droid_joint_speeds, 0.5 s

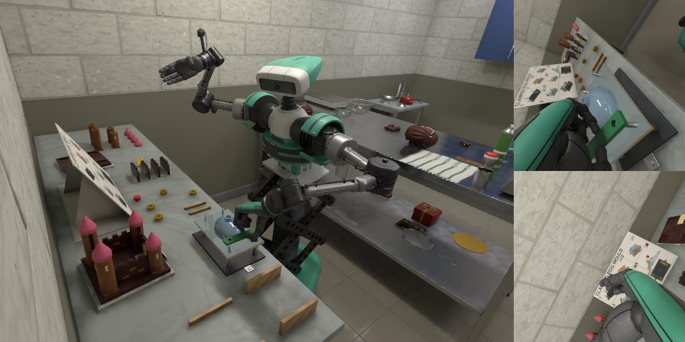R joints 95 55 -32 124 -119 83 -34, 495 -145 492, 62 78 -4, 73 -60 -33, 96, tips 15 -12 123, 21 106 124, 4 106 125, -13 107 122, -28 104 102. L joints 93 83 -80 95 124 -65 -91, 520 365 99, 40 0 -92, -4 100 -1, 9, tips 17 -29 106, 18 -62 108, 6 -45 64, -10 -43 56, -22 -42 51. Torso joints 206. Base. Camera 920 924 658, -55 -71 -45, -81 58 7

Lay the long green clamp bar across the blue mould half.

[0.00, 0.00, 0.00, 0.00, 0.00, 0.00, 0.00, 0.00, 0.000, 0.000, 0.000, 0.000, 0.000, 0.000, 0.000, 0.000, 0.000, 0.000, 0.000, 0.000, 0.000, 0.000, 0.000, -0.08, -0.01, -0.02, -0.05, 0.11, 0.06, -0.08, 1.00, 0.000, 0.000, 0.000, 0.000, 0.000, 0.000, 0.000, 0.000, 0.000, 0.000, 0.000, 0.000, 0.000, 0.000, 0.000, 0.000, 0.000, 0.000, 0.000]
